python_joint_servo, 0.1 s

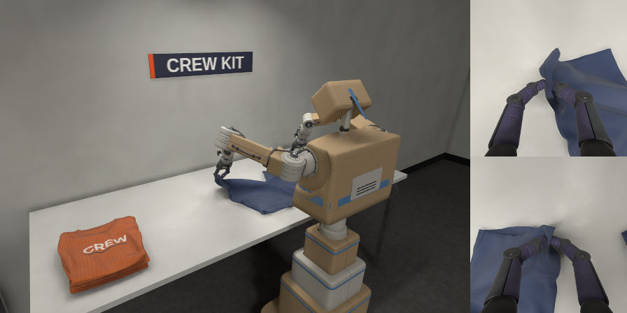R joints 106 23 -120 71 -60 -3 -107, 589 -302 906, 41 -13 -90, -38 -92 -4, 1, tips 0 -9 146, 0 8 147. L joints 107 28 -119 81 -53 -6 -127, 581 273 907, 46 0 -89, -1 -100 0, 0, tips 0 8 146, 0 -8 147. Torso joints 470. Base. Camera -703 1012 1633, 78 -51 -37, -55 -84 1
right.servo_j([1.850, 0.402, -2.102, 1.245, -1.046, -0.059, -1.872])
right.gripper.move(0.001)
right.move_thumb(0.000, -0.009, 0.146)
right.move_index(0.000, 0.008, 0.147)
left.servo_j([1.860, 0.496, -2.078, 1.413, -0.932, -0.104, -2.211])
left.gripper.move(0.000)
left.move_thumb(0.000, 0.008, 0.146)
left.move_index(0.000, -0.008, 0.147)
torso.move(0.470)
base.move(0.000, 0.000, 0.000)

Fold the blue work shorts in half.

right.servo_j([1.859, 0.428, -2.104, 1.265, -1.026, -0.063, -1.900])
right.gripper.move(0.000)
right.move_thumb(0.000, 0.006, 0.139)
right.move_index(0.000, -0.013, 0.136)
left.servo_j([1.864, 0.498, -2.079, 1.417, -0.940, -0.113, -2.202])
left.move_thumb(0.000, -0.007, 0.139)
left.move_index(0.000, 0.013, 0.136)
